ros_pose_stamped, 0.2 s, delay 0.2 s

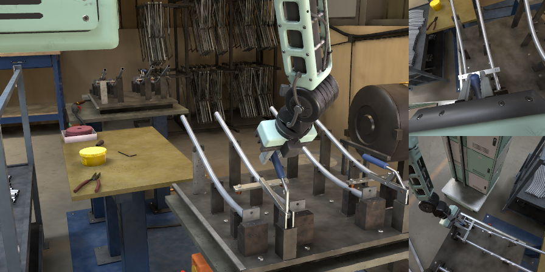R 656 354 864, -6 69 -72, 100 9 0, 15. Camera 292 -483 1158, 24 94 -26, 97 -26 -2
pose: {position: {x: 0.6558, y: 0.3539, z: 0.8641}, orientation: {x: -0.627, y: -0.683, z: -0.254, w: 0.274}}
gripper: {position: 0.0154}

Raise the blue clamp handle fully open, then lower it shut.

pose: {position: {x: 0.6504, y: 0.4006, z: 0.8143}, orientation: {x: -0.643, y: -0.696, z: -0.218, w: 0.234}}
gripper: {position: 0.0004}
